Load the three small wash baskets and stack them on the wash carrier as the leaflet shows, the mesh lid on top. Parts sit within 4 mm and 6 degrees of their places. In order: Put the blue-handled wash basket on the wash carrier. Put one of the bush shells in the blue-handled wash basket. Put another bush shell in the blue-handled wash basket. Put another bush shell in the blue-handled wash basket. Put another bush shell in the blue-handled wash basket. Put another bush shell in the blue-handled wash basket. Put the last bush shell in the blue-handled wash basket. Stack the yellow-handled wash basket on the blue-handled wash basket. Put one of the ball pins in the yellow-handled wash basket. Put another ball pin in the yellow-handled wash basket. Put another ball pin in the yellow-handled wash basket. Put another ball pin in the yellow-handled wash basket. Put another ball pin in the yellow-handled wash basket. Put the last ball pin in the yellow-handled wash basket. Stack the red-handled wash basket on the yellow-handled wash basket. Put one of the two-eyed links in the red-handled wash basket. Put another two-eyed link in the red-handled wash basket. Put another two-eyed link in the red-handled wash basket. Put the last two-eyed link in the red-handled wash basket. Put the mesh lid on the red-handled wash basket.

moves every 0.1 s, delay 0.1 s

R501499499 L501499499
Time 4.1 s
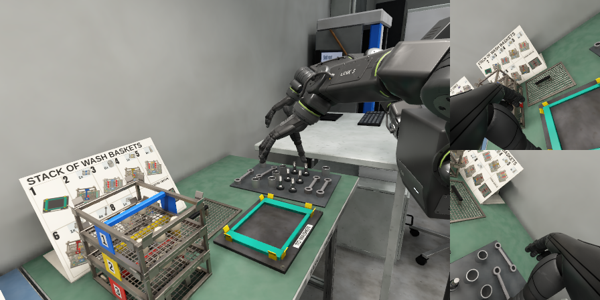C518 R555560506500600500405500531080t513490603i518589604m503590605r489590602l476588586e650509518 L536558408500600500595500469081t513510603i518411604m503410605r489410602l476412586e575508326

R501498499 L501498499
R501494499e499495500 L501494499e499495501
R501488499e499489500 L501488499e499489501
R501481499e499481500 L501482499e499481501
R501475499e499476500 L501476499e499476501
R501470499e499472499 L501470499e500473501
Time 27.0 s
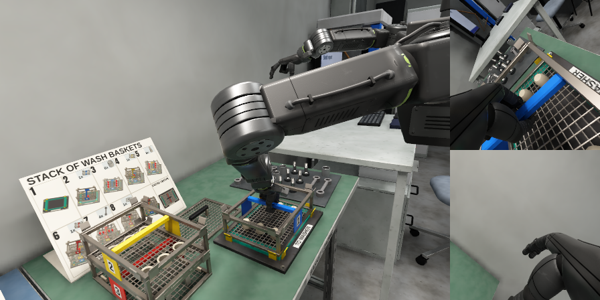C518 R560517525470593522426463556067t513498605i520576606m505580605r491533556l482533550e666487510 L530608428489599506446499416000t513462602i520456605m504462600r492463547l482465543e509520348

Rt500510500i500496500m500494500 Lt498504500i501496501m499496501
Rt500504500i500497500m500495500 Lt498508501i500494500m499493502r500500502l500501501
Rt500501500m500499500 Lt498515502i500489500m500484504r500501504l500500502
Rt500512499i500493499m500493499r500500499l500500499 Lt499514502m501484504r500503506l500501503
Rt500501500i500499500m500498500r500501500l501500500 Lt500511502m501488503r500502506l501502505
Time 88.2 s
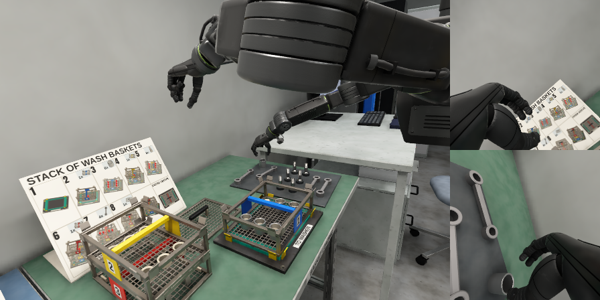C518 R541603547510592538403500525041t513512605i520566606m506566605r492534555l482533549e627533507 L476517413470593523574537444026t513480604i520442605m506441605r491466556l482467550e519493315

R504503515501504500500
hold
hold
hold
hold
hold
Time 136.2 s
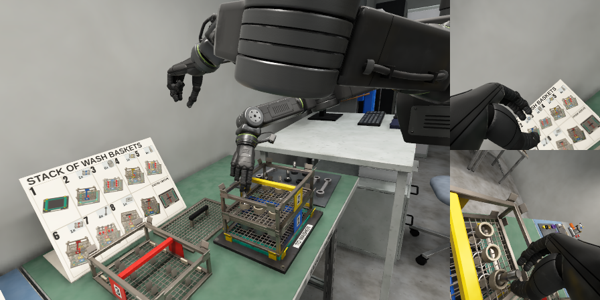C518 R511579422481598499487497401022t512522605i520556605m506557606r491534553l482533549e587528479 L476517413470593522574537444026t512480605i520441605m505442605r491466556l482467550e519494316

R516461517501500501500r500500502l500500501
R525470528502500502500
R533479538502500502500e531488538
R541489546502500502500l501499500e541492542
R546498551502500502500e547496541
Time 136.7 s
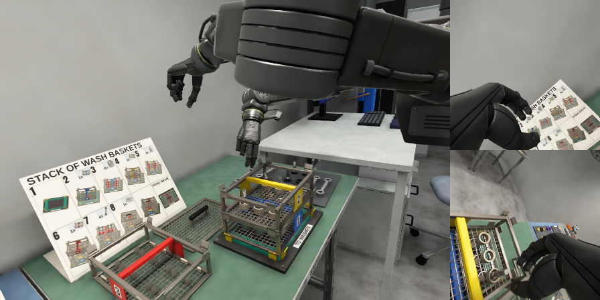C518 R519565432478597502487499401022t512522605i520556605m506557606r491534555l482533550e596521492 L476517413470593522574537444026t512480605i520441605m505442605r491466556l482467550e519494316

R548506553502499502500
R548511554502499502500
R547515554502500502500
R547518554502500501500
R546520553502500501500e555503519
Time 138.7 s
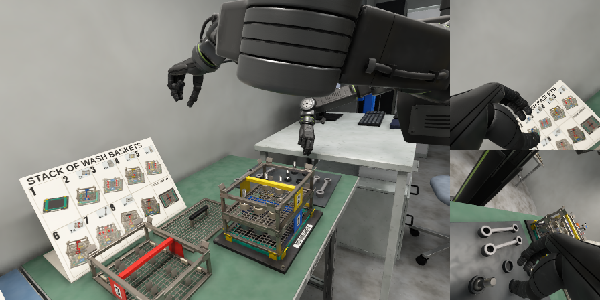C518 R585594516478598502488499401022t512522605i520556605m506557606r492534555l482533550e658526511 L477517413470593522574537444026t512480605i520441605m505442605r491466556l482467550e519494315

R503515501
hold
R500502499
hold
hold
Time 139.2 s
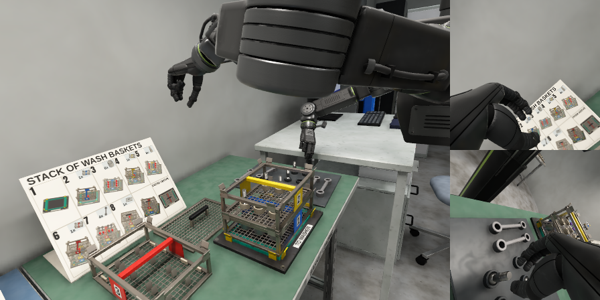C518 R586600518479598503488500401022t512522605i520556605m506557606r492534555l482533550e656527511 L477517413470593522574537444026t512480605i520441605m505442605r491466556l482467550e519494316

hold
hold
R500500498
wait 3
R500506498
R499513498500500499500
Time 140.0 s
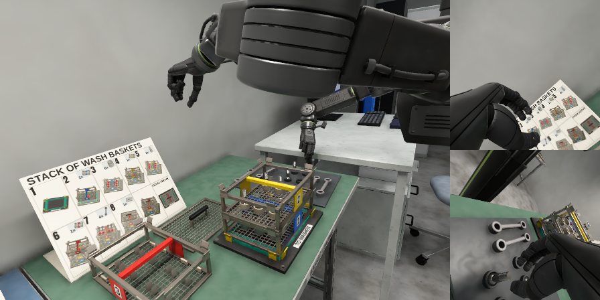C518 R586600518479598503488500401022t512522605i520556605m506557606r492534555l482533550e656527511 L477517413470593522574537444026t512480605i520441605m505442605r491466556l482467550e519494316

R499520498
R499522499
R500521499
R501518499
R501511499
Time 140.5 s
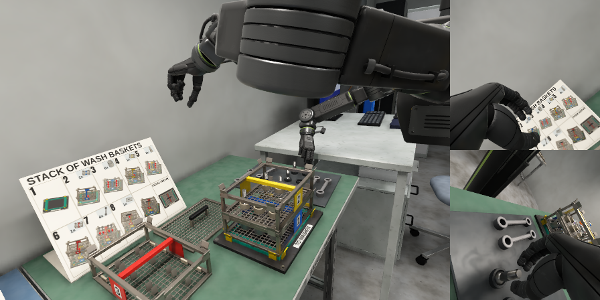C518 R586608518480598502488500401022t512522605i520556605m506557606r492534555l482533550e652532510 L476517413470593522574537444026t512480605i520441605m505442605r491466556l482467550e519494316

hold
hold
hold
Rt500504500i500498500m500497500
Rt500507500i500495500m500494500
R501499499
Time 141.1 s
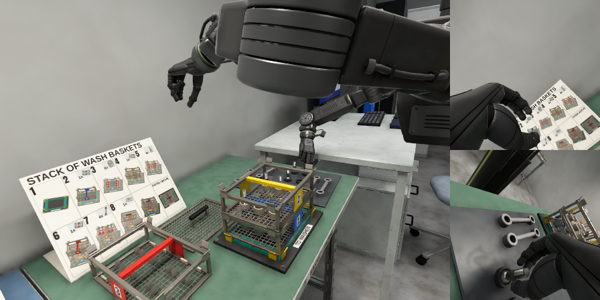C518 R586610518480598503488500401017t513525605i520555605m506554606r492534555l482533550e652532510 L477517413470593522574537444026t512480605i520441605m505442605r491466556l482467550e519494316

Rt500506499i500495500m500494499
Rt500506499i500495500m500494499
Rt500505500i500495500m500495500
Rt500502500i499499500m500499500
Rt501507498i499498499m499498499r500500499
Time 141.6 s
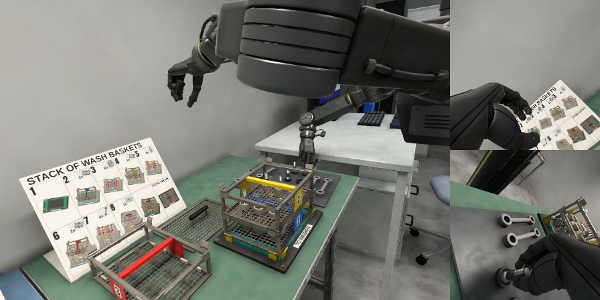C518 R586610518480598503488500401007t512529606i521549606m506548606r492534555l482533550e652532510 L477517413470593522574537444026t512480605i520441605m505442605r491466556l482467550e519494316

R501498499t501511496i499497499m499497498r500500497l500500498
R501488499t501510496i499496498l501500498
R501474499t501510497i499494498m500494498
R500458500i499493498r500500498l501500498
R500448499r500500498
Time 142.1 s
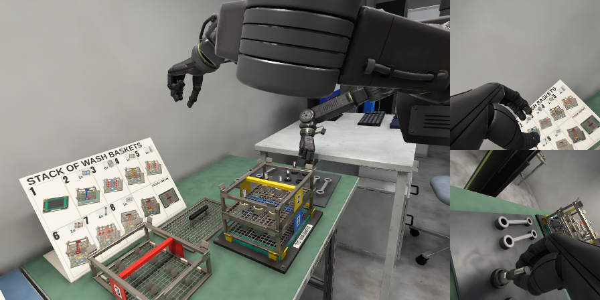C518 R586606518480598503488500401005t513531604i520550605m505548606r492534553l483533548e653531510 L476517414470593522574537444026t512480605i520441605m505442605r491466556l482467550e519494316

R500448499t500510497r500500498l500500498e512477505
R501454498e510479504
R498465493500500501500r500500498l500500498
R493475485501500502500
R486481472503500505500
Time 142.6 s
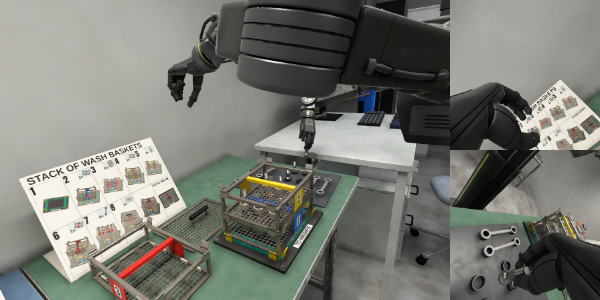C518 R585586516479598504488501401005t513531605i521549606m505548606r492534550l482533545e660521512 L477517413470593522574537444026t512480605i520441605m505442605r491466556l482467550e519494316

R481482459505500507500r500501498l500501499
R478482448506500509500
R477481440507500511500
R476481437507500511500
R475481436507500510500e490499502
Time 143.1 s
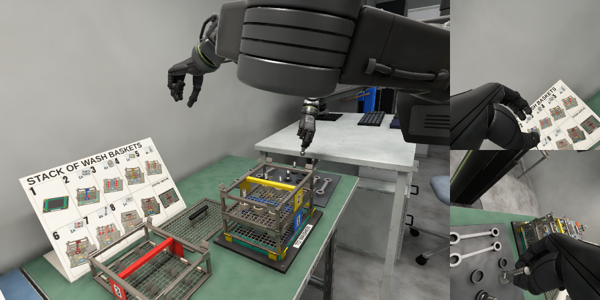C518 R576579496467594513487509401005t513531605i521549606m505548606r492534548l482534544e663520512 L477517413470593522574537444026t512480605i520441605m505442605r491466556l482467550e519494316

R472480437505500508500e478500504
R468481438
R464480441499499501500
R462481443497499497500
R459481446494500494500
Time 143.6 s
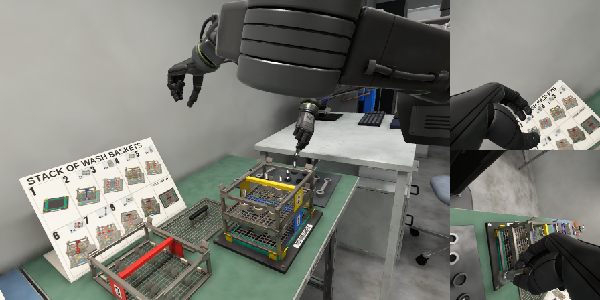C518 R564572473462591516486512402005t513531605i521549606m505548606r492534548l482534544e653521513 L477517413470593522574537444026t512480605i520441605m505442605r491466556l482467550e519495316

R457481447493500492500e431503493
R457482448492500491500e430501488
R459483450492500491500e433500483
R466486455492500492500e444500482
R473490462494500494500
